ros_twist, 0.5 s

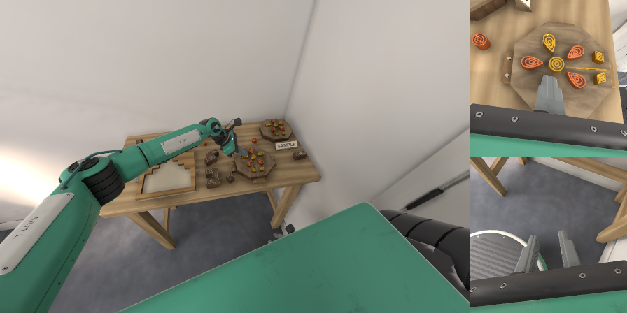R 255 -263 627, 59 26 -76, 43 -90 2, 30. L 581 -253 858, -19 -64 -74, -96 28 0, 0. Base. Head -21 49. Camera 122 -28 1413, 62 -24 -75, -36 -93 0

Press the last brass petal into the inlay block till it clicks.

right_twist: {linear: {x: 0.001, y: 0.000, z: -0.001}, angular: {x: 0.00, y: 0.00, z: 0.00}}
right_gripper: {position: 0.030}
left_twist: {linear: {x: 0.002, y: -0.001, z: 0.060}, angular: {x: 0.01, y: -0.01, z: 0.00}}
left_gripper: {position: 0.015}
cmd_vel: {linear: {x: 0.000, y: 0.000}, angular: {z: 0.000}}
head: {pan: 0.00, tilt: 0.00}
